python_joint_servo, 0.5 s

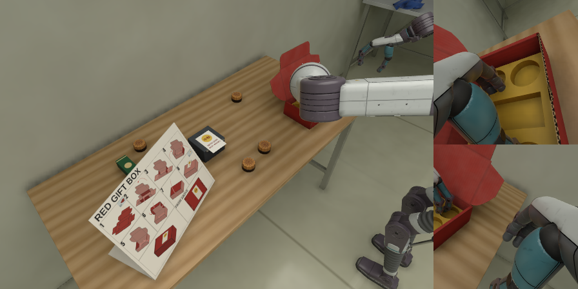R joints 118 79 -120 133 37 -42 74, 564 -273 953, 6 19 -98, 99 12 8, 70, tips 21 13 153, 30 103 155, 6 104 155. L joints 101 38 -110 98 89 -29 -18, 671 16 821, 1 -1 -100, -29 96 -2, 90, tips 21 -5 154, 30 -110 155, 6 -119 154. Torso joints 497. Base. Camera 188 1099 1697, 52 -46 -72, -69 -72 -4
right.servo_j([2.058, 1.378, -2.100, 2.321, 0.645, -0.741, 1.292])
right.gripper.move(0.070)
right.move_thumb(0.021, 0.013, 0.153)
right.move_index(0.030, 0.103, 0.155)
right.move_middle(0.006, 0.104, 0.155)
left.servo_j([1.767, 0.661, -1.912, 1.703, 1.562, -0.507, -0.306])
left.gripper.move(0.090)
left.move_thumb(0.021, -0.005, 0.154)
left.move_index(0.030, -0.110, 0.155)
left.move_middle(0.006, -0.119, 0.154)
torso.move(0.497)
base.move(0.000, 0.000, 0.000)

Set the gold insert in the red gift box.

right.servo_j([2.056, 1.377, -2.101, 2.320, 0.643, -0.739, 1.294])
right.gripper.move(0.071)
right.move_index(0.030, 0.104, 0.155)
left.servo_j([1.748, 0.652, -1.919, 1.685, 1.557, -0.489, -0.316])
left.gripper.move(0.075)
left.move_thumb(0.021, -0.024, 0.153)
left.move_index(0.030, -0.104, 0.155)
left.move_middle(0.006, -0.107, 0.154)
